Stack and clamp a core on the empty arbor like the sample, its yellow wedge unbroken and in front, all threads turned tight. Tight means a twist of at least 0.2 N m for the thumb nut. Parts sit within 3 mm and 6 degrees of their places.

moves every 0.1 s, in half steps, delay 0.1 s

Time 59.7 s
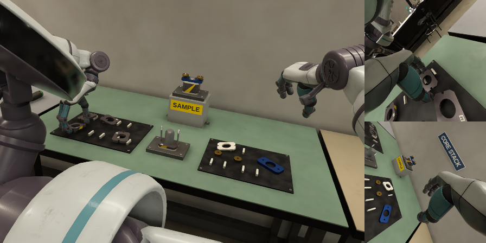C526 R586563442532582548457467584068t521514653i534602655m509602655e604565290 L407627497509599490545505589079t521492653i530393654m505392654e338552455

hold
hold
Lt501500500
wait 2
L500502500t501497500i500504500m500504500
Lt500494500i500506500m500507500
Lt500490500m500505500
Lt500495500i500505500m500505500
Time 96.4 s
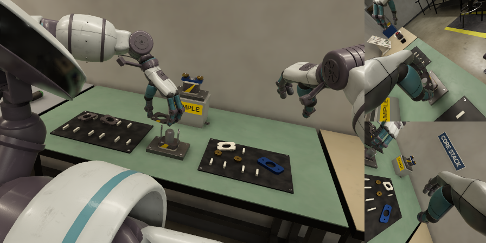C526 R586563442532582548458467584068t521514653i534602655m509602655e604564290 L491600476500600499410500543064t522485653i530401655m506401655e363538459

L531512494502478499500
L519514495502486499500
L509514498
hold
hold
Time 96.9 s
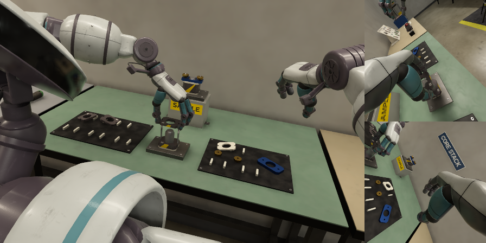C526 R586563442532582548458467584068t521514653i534602655m509602655e604565290 L498604474500600500404500527064t522485653i530401655m506401655e366535458

hold
hold
hold
L501506502500498500500
L502512503500496500500
L502516503500496500500e504496499
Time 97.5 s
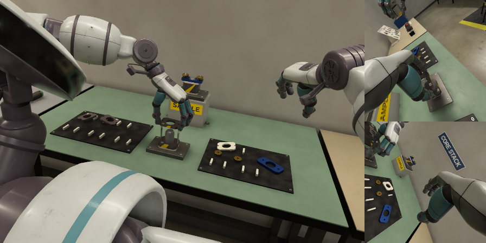C526 R586563442532582548458467584068t521514653i534602655m509602655e604565290 L498604474500600500404500526064t522485653i530401655m506401655e366535459

L501516502
L500514500
L500510500
hold
hold
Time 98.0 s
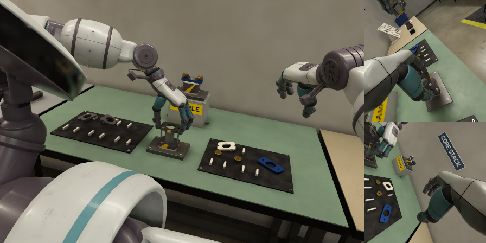C526 R586563442532582548458467584068t521514653i534602655m509602655e604565290 L499608475500600500403500525064t522485653i530401655m506401655e366536459

hold
L500506500
L500514500
L500520500
L500520500
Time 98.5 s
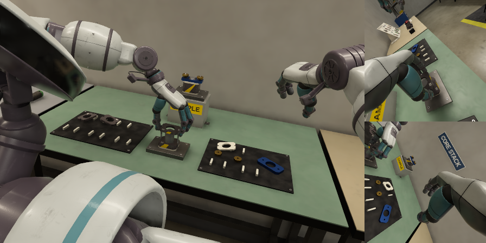C526 R586563442532582548458467584068t521514653i534602655m509602655e604565290 L499611475500600500403500525064t522485653i530401655m506401655e367537459

L500518500
L500518500e501504502
L500524500e504504502
L501524502e504504502
L500526500
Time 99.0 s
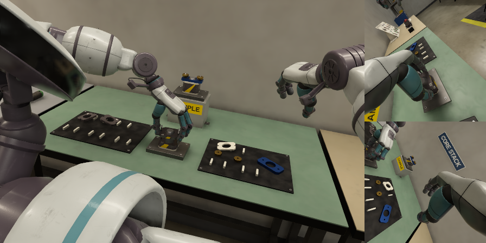C526 R586563442532582548458467584068t521514653i534602655m509602655e604565290 L499616475500600500403500525063t522485653i530401655m506401655e367539460

L500526500
L500524500
L500516500
hold
hold
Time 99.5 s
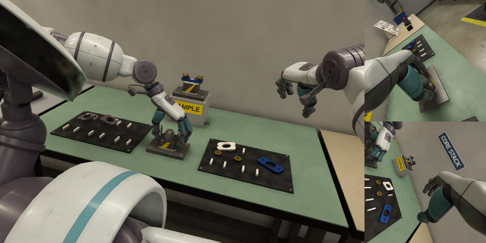C526 R586563442532582548458467584068t521514653i534602655m509602655e604565290 L499621475500600500403500525063t522485653i530401655m506401655e368541461

hold
L500502500t500494500i500504500m500502500
Lt501500500i500501500m500501500
Lt500501500i500499500m500499500
hold
L500498500t500501500i500499500m500499500
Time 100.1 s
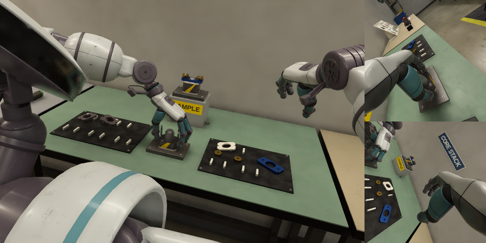C526 R586563442532582548458467584068t521514653i534602655m509602655e604565290 L499621475500600500403500525066t522487653i530400655m506400655e367542461

Li500498500m500499500
Lt500505500i500494500m500494500
hold
Lt499502500
hold
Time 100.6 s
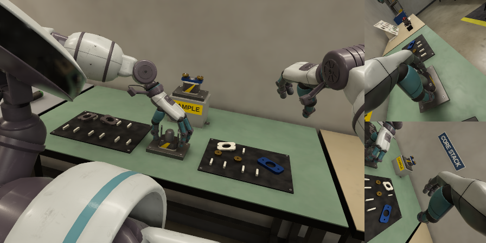C526 R586563442532582548457467584068t521514653i534602655m509602655e604565290 L499621475500600500403500525076t522491653i530394655m506395655e367542461

L500498500
L500494500
L500482500
L500466500e498482494
L500448500e495474491
L500434500e496468488
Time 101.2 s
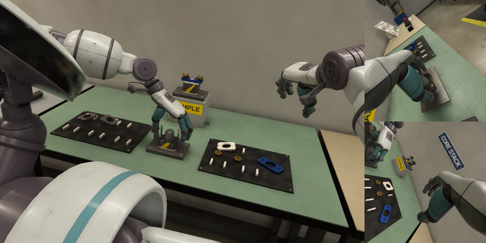C526 R586563442532582548458467584068t521514653i534602655m509602655e604565290 L499617475501600500403501525076t521490653i530394655m506394655e367540460

L495432504500502500500e495476491
L489438509500508500500e489486493
L477456516500516500500
L466474522498526501500
L458488531498532501500
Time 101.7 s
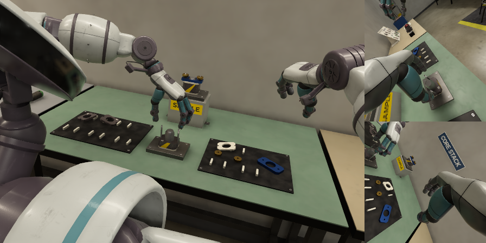C526 R586563442532582548458467584068t521514653i534602655m509602655e604565290 L496602476501600500405501530076t521490653i530394655m506394655e365535458

L452498533498536501500e490538510
L449502535498538501500e493532508
L448502534498540501500e502528509
L448502534498540501500e505528509
L449504535498538501500e505522506
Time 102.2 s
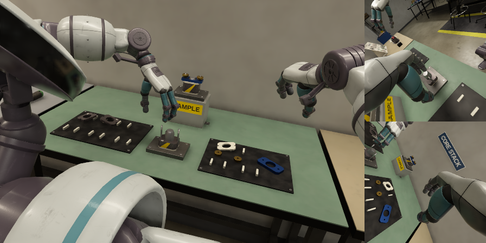C526 R586563442532582548457467584068t521514653i534602655m509602655e604565290 L483600484501600500419501559076t521490653i530394655m506394655e362545461

L449510535498538501500e511520507
L449510535500538503500e512516506
L449512533500540503500e516518508
L449514533500540503500e518514506
L449516533498538501500e518512506
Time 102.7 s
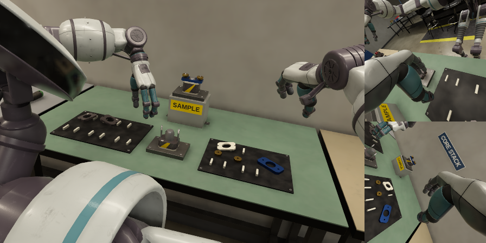C526 R586563442532582548457467584068t521514653i534602655m509602655e604564290 L469602493501600499444501583076t521490653i530394655m506394655e363550463

L450518534500538503500
L450516534500540503500
L450516534500540503500
L449516533501538502500e512506503
L449518533501538502500e517502505
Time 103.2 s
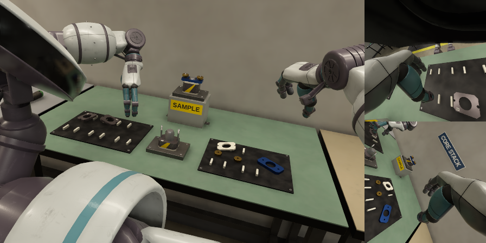C526 R586563442532582548458467584068t521514653i534602655m509602655e604565290 L456606502501600499477502597076t521490653i530394655m506394655e367555464

L449516533500538503500e515502503
L450518534500540503500
L450516534501540502500e513492500
L451516531501538502500e516468498
L454514529501534502500e518450494
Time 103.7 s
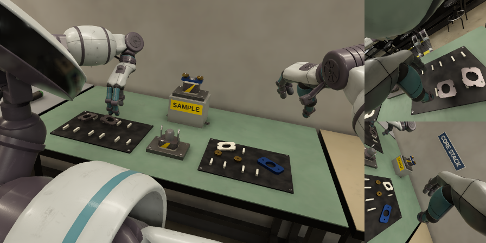C526 R586563442532582548458467584068t521514653i534602655m509602655e604564290 L442610510501600498512502599076t521490653i530394655m506394655e369555465

L460518524501530502500e516460495
L472516520501522502500e512474496
L482520512501514502500
L491514507
L497506502501502502500
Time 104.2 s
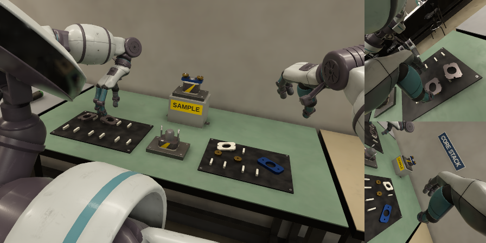C526 R586563442532582548458467584068t521514653i534602655m509602655e604565290 L433614516501600498535502594076t521490653i530394655m506394655e372548463

hold
hold
hold
hold
L498510504t500498500i500501500m500502500
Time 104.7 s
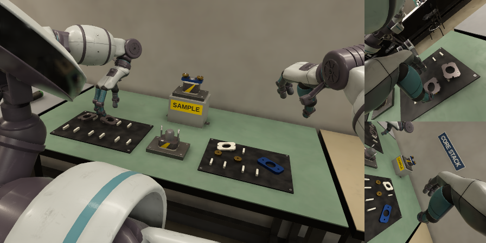C526 R586563442532582548458467584068t521514653i534602655m509602655e604565290 L433615516500600498536501593076t521490653i530394655m506394655e372548464

L497520505t500495500i500504500m500504500
L496532508501498502500t500493500m500502500
L496540508t500499500i499500500m500501500e507514505
L498542507t500501500i499500500m500501500
L500536503t500501500i500501500
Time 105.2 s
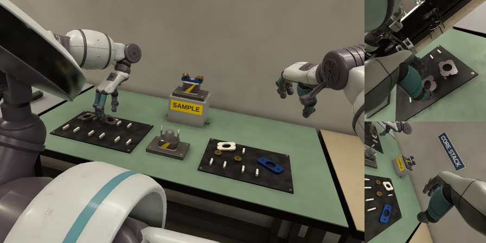C526 R586563442532582548458467584068t521514653i534602655m509602655e604565290 L432621518499600499535501594068t521485653i530397655m506397655e373551464

L500528500
L500520500t500499500
L500510500
hold
hold
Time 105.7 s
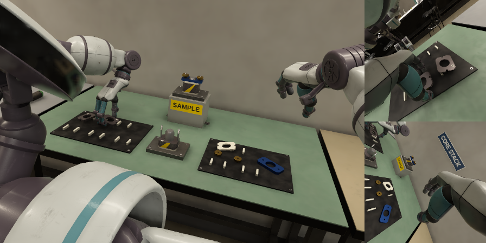C526 R586563442532582548457467584068t521514653i534602655m509602655e604565290 L432627518499600500535501594068t521486653i530398655m506398655e373554465

hold
hold
Lt500497500i500503500m500504500
L500502500t500493500i500507500m500507500
Lt500490500i500510500m500506500
Lt500495500i500505500m500506500
